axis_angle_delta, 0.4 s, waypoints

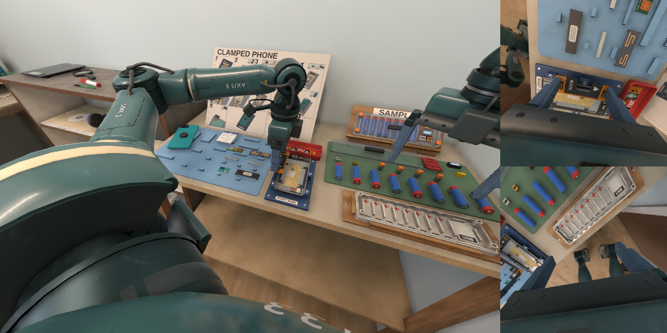R 479 38 175, 0 0 -100, 0 -100 0, 110. L 431 327 66, 1 0 -100, 88 47 1, 82. Base. Head 48 40. Camera 86 63 390, 51 57 -64, 74 -67 0

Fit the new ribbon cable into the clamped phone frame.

right position: 0.0 0.0 0.0
left position: 0.7 -4.4 -1.2; rotation: -0.99 0.12 -0.09 0.5; gripper: 7.9
base: 0.0 0.0 0.0
